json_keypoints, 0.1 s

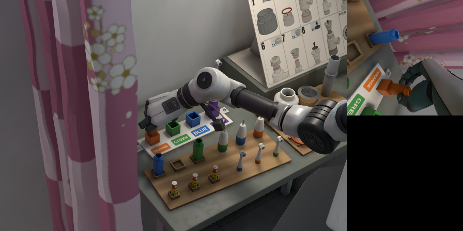R 625 -251 875, 55 -22 -80, 37 93 0, 16, tips 15 30 124, 24 61 125, 7 61 125, -10 43 56, -22 42 51. Base. Camera -25 711 1930, 39 -64 -66, -84 -55 4
{"arm": {"points": [559.3, -224.3, 971.5, 618.6, -267.8, 875.0, 632.1, -234.4, 875.0], "thumb": [14.7, 29.6, 123.9], "index": [23.8, 60.6, 125.4], "middle": [6.9, 60.8, 125.3], "ring": [-10.0, 42.5, 55.9], "little": [-21.9, 41.8, 51.2]}, "base": [0.0, 0.0, 0.000]}

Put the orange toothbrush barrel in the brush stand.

{"arm": {"points": [558.1, -224.1, 960.1, 620.0, -260.9, 863.5, 627.9, -241.2, 863.4], "thumb": [17.9, 59.2, 111.9], "index": [21.4, 44.9, 119.3], "middle": [5.8, 45.7, 118.2], "ring": [-10.4, 42.1, 56.4], "little": [-21.4, 41.3, 51.5]}, "base": [-0.1, -0.1, 0.000]}
